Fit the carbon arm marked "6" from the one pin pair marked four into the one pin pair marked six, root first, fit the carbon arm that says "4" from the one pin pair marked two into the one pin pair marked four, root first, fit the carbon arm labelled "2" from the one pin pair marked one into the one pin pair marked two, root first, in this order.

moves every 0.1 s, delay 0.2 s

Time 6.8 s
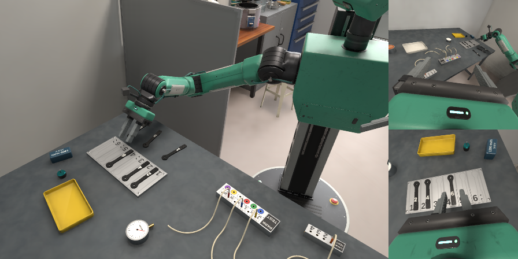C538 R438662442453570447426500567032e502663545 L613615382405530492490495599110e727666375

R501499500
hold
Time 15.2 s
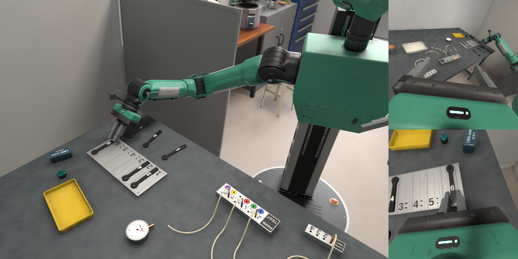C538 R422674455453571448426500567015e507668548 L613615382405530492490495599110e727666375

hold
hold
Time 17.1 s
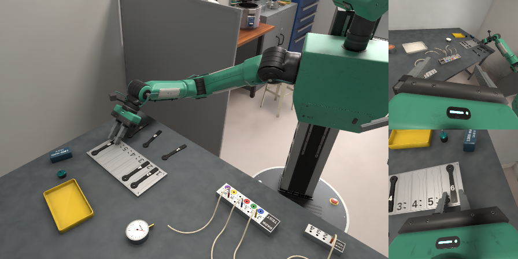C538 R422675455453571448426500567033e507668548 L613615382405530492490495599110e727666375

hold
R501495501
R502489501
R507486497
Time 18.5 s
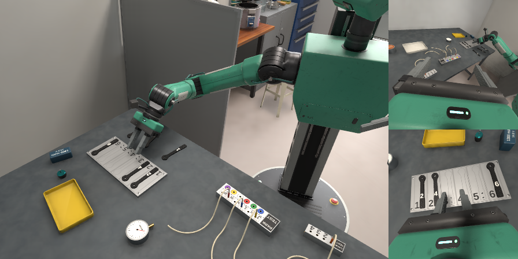C538 R448669432453572449426500567032e500664542 L613615382405530492490495599110e727666375

R510504492
R505502497
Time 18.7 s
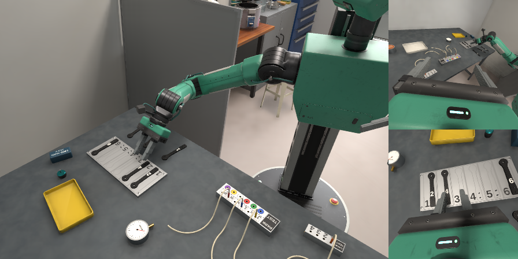C538 R454670427453572449426500567032e499663540 L613615382405530492490495599110e727666375

hold
hold
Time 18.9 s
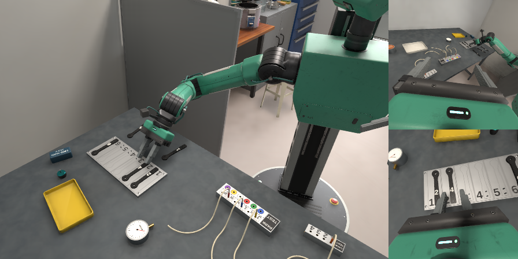C538 R456672425453572448426500567032e498663539 L613615382405530492490495599110e727666375

hold
hold
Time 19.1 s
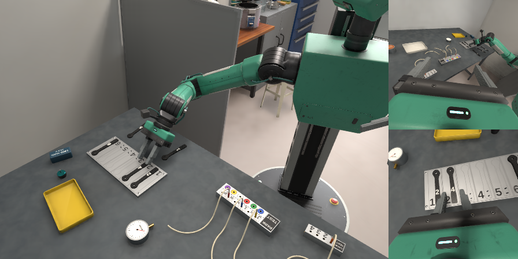C538 R456672425454572448426500567032e499664539 L613615382405530492490495599110e727666375

R501502500
R501505500e499498501
R501505501
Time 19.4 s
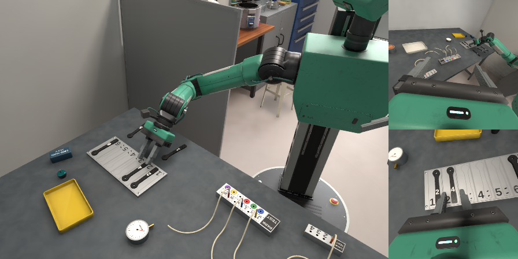C538 R456672425454572448426500567032e499664539 L613615382405530492490495599110e727666375

R501504501
R501502500
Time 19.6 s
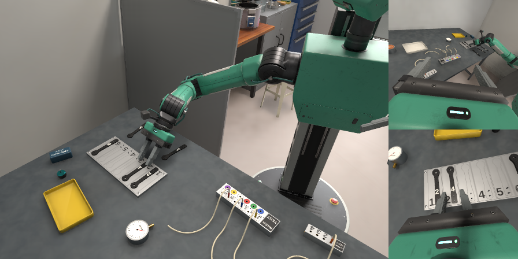C538 R456673425454572448426500567032e499663539 L613615382405530492490495599110e727666375

R501500500
R501499501
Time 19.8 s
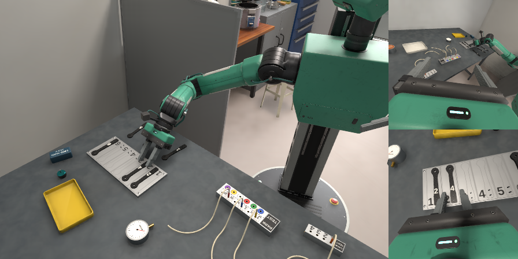C538 R456675425454572448426500567032e499664539 L613615382405530492490495599110e727666375

R501499501500500500468
hold
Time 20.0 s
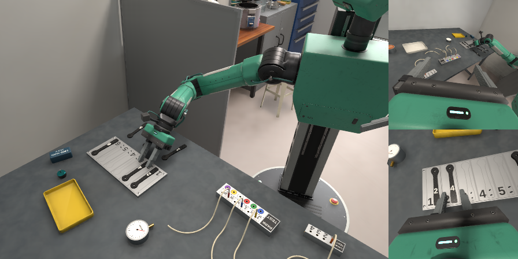C538 R456675425454572448426500567032e499664539 L613615382405530492490495599110e727666375

hold
hold
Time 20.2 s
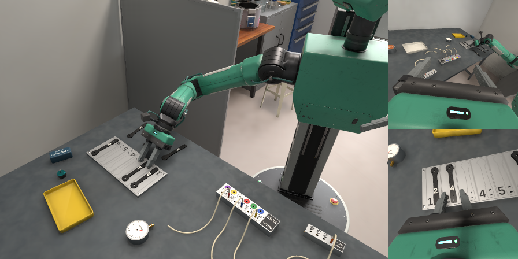C538 R456675425454572448426500567023e499664540 L613615382405530492490495599110e727666375

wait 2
R501496501
R501494501
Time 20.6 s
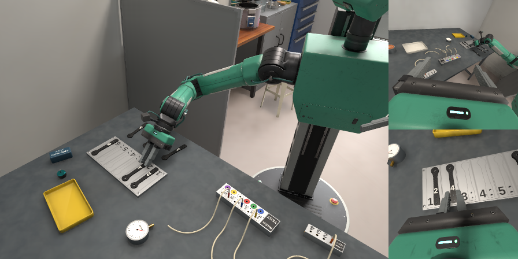C538 R457675425454572448426500567015e499664539 L613615382405530492490495599110e727666375

R501492501
R500490502
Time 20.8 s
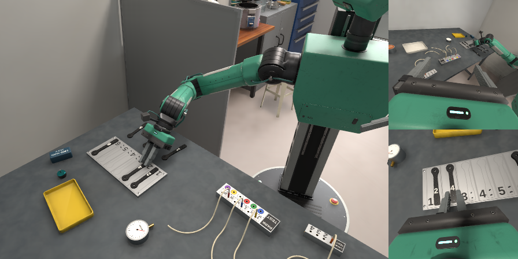C538 R457675425454572448426500567015e499664539 L613615382405530492490495599110e727666375

R493490508
R483492516
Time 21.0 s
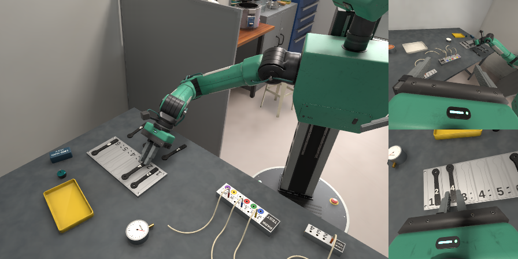C538 R456673425454572448426500567015e499663539 L613615382405530492490495599110e727666375

R474495525
R468498530
